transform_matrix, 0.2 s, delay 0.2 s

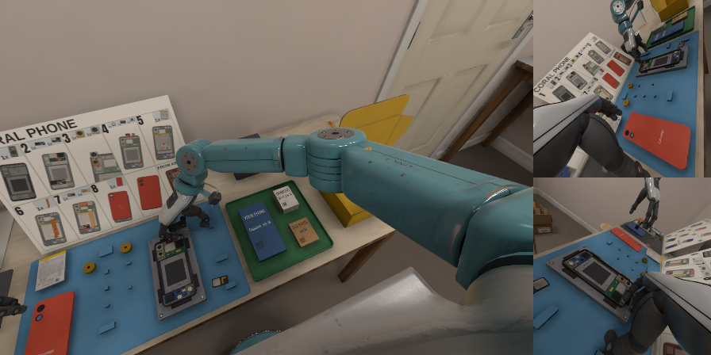R 448 51 29, -16 -12 -98, -1 99 -12, 39, tips 15 9 115, 15 82 116, 6 43 74. L 330 400 99, 0 0 -100, -82 57 0, 96, tips 16 12 123, 21 -105 124, 4 -105 125. Base. Head -23 52. Camera 125 -30 588, 57 -24 -78, -39 -92 0
right matrix: -0.987 -0.013 -0.160 0.448 0.007 0.992 -0.124 0.051 0.160 -0.124 -0.979 0.029; gripper: 0.039; thumb: 0.015 0.009 0.115; index: 0.015 0.082 0.116; middle: 0.006 0.043 0.074
left matrix: -0.574 -0.819 0.003 0.330 -0.819 0.574 0.001 0.400 -0.003 -0.001 -1.000 0.099; gripper: 0.096; thumb: 0.016 0.012 0.123; index: 0.021 -0.105 0.124; middle: 0.004 -0.105 0.125
base: 0.000 0.000 0.000
head: -0.400 0.900

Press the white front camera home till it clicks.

right matrix: -0.986 -0.017 -0.165 0.445 0.010 0.988 -0.157 0.048 0.166 -0.156 -0.974 0.021; gripper: 0.044; index: 0.014 0.094 0.118; middle: 0.006 0.044 0.074
left matrix: -0.566 -0.824 0.003 0.333 -0.824 0.566 0.001 0.400 -0.003 -0.001 -1.000 0.098; gripper: 0.094; thumb: 0.015 0.003 0.125; index: 0.021 -0.097 0.126; middle: 0.004 -0.103 0.125
